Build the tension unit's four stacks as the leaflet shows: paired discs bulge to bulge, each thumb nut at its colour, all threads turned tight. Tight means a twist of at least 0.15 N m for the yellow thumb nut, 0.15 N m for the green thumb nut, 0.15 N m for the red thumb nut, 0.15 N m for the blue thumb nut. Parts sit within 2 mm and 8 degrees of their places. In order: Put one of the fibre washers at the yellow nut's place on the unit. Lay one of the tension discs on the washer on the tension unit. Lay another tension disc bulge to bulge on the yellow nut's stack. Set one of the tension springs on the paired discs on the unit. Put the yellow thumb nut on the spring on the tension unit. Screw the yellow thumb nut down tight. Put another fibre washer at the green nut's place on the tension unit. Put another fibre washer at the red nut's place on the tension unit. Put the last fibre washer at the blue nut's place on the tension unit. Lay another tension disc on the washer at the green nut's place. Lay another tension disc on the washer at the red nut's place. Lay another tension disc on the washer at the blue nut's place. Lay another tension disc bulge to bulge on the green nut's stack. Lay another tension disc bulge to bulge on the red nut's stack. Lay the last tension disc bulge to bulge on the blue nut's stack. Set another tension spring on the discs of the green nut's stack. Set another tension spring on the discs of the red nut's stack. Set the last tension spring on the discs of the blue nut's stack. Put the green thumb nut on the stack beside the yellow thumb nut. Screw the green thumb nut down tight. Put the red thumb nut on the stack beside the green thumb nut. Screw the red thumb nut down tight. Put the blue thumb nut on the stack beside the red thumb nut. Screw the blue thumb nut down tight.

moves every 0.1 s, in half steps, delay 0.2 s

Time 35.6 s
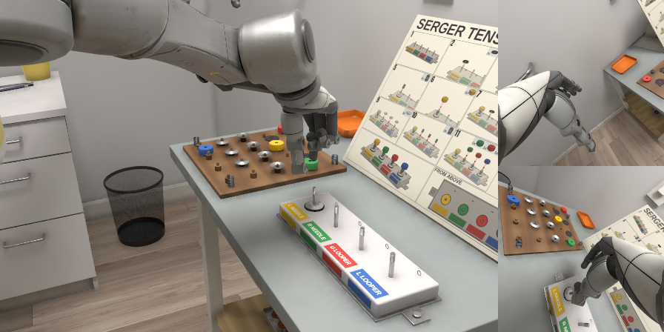C524 R522577425507600500544497590019t516526622i517576624m507547580r489544571e460501334 L477531562500600500403500476104t509510633i525388635m506387635r489387631e391528600

R468528594502508504500e551526564
R473528577502506504500
R479526563502506504500
R486524543
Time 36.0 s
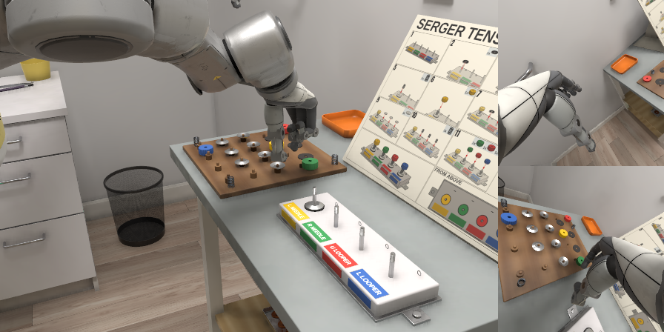C524 R515581446503600499549499587019t516526622i517576624m507547580r489544571e471504347 L477532562500600500403500476104t509510633i525388635m506387635r489387631e391528600

R491522522502502502500
R496518506
hold
hold
